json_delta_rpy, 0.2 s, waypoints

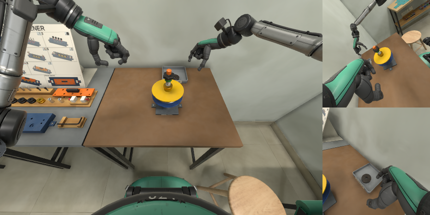R 649 -166 955, -16 34 -93, 91 42 0, 46, tips 15 5 125, 15 88 125, 6 44 74, -10 40 66, -21 39 60. L 485 161 1048, 0 0 -100, -19 98 0, 17, tips 17 -24 106, 17 -70 108, 6 -44 74, -10 -40 66, -21 -39 59. Base. Head 0 45. Camera 141 0 1269, 60 0 -80, 0 -100 0

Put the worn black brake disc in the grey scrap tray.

{"right": {"position": {"x": -0.6, "y": -1.1, "z": 1.2}, "rotation": {"roll": 0.1, "pitch": 0.5, "yaw": 0.3}, "thumb": {"thumb_x": -0.2, "thumb_y": -0.2, "thumb_z": 0.0}, "index": {"index_x": 0.0, "index_y": 0.1, "index_z": 0.0}, "middle": {"middle_x": -0.6, "middle_y": 0.0, "middle_z": 0.4}, "ring": {"ring_x": 0.0, "ring_y": 0.0, "ring_z": 0.1}, "little": {"little_x": 0.4, "little_y": 0.8, "little_z": -0.3}}, "left": {"position": {"x": 0.5, "y": 0.4, "z": -0.2}, "rotation": {"roll": -0.1, "pitch": -0.1, "yaw": 0.5}, "grip": 0.19, "thumb": {"thumb_x": 0.0, "thumb_y": -0.1, "thumb_z": -0.1}, "index": {"index_x": -0.1, "index_y": 0.0, "index_z": -0.1}, "middle": {"middle_x": 0.0, "middle_y": -0.8, "middle_z": -0.7}, "little": {"little_x": 0.3, "little_y": 0.0, "little_z": 0.1}}, "base": {"forward": -0.1, "left": 0.1, "turn_left": 0.0}, "head": {"pan": 0.0, "tilt": -0.1}}
